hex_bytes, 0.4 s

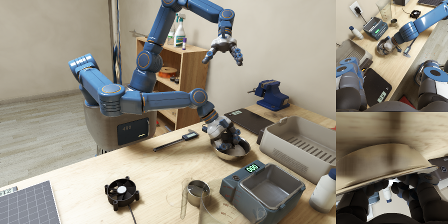R 272 456 654, 67 67 -33, 66 -32 68, 7, tips 0 -17 108, 16 16 110, -15 9 110. L 243 192 884, -13 67 -73, -95 14 29, 115, tips 0 72 116, 15 -71 117, -15 -71 117. Camera 495, 3 46 89, 100 -6 0

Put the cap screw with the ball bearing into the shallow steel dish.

8057F47FD800800800F4D800800800800800800800800800800800800800800800000800800800800800800800800800
